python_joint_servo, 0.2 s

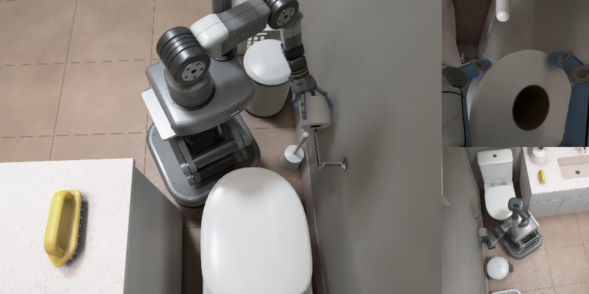R joints -95 81 83 105 -51 -62, 161 398 69, 75 5 -66, 46 68 57, 96, tips 0 -44 125, 55 0 123, 0 66 122, -89 0 113. Torso joints 49. Camera 494 -111 1096, -32 13 -94, 45 89 -3
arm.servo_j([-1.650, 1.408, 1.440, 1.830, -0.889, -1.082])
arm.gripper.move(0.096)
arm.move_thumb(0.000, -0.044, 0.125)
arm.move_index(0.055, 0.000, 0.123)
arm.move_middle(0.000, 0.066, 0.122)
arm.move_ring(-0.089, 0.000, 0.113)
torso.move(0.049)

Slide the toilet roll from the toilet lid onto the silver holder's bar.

arm.servo_j([-1.650, 1.433, 1.412, 1.840, -0.918, -1.080])
arm.gripper.move(0.082)
arm.move_thumb(0.000, -0.029, 0.123)
arm.move_index(0.056, 0.000, 0.123)
arm.move_middle(0.000, 0.050, 0.125)
arm.move_ring(-0.089, 0.000, 0.114)
